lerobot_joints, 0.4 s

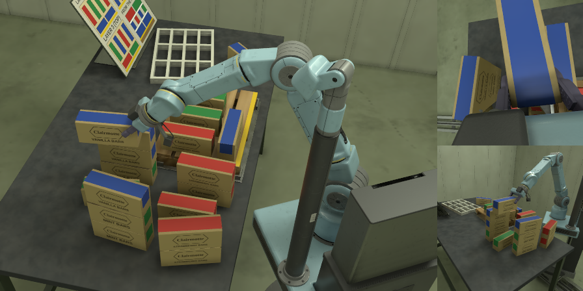R joints -47 24 17 99 -12 16 -4, 364 547 1032, 28 64 -71, 92 -40 0, 57. Torso joints 438. Base. Camera -735 663 2072, 66 -24 -71, -31 -95 3
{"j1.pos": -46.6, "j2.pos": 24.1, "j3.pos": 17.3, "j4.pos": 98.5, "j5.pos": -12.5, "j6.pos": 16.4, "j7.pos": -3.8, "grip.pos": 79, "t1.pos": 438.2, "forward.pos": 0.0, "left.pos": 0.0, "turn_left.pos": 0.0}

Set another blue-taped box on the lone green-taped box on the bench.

{"j1.pos": -55.9, "j2.pos": 30.9, "j3.pos": 9.0, "j4.pos": 102.9, "j5.pos": -12.0, "j6.pos": 2.4, "j7.pos": 4.0, "grip.pos": 66, "t1.pos": 438.3, "forward.pos": 0.0, "left.pos": 0.0, "turn_left.pos": 0.0}
